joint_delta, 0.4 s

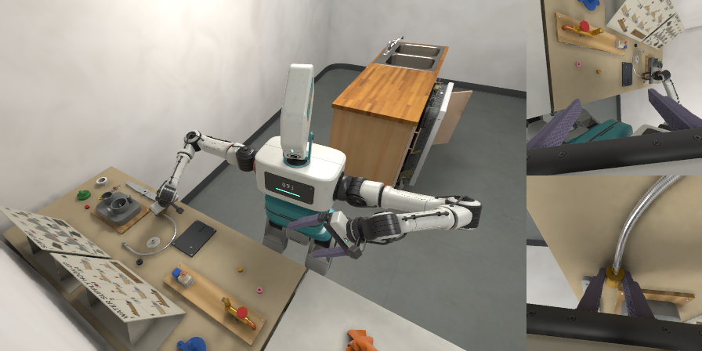R joints 85 96 -103 111 52 -90 -61, 296 -640 20, -8 -57 -82, 99 -15 0, 34. L joints -20 105 47 124 150 -63 48, 332 143 315, 8 -78 -63, 8 -62 78, 128. Torso joints 347. Base. Camera 825 302 1033, -65 -39 -65, -48 88 -5

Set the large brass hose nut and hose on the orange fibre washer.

R527523550501545465446490 B500500500
